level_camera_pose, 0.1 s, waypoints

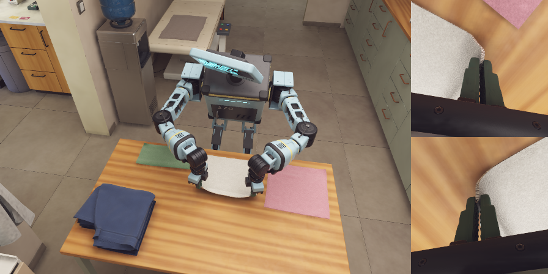R -35 1177 888, 2 100 4, 44 -4 90, 5. L 221 1174 840, 0 100 3, 11 3 -99, 4. Base. Camera 2033, 0 69 72, 100 0 0
R491794472502600504544496590005 L555794460500600503511503401004 B500500500

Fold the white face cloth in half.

R493783482501600499536501593007 L557782470501600499502499400000
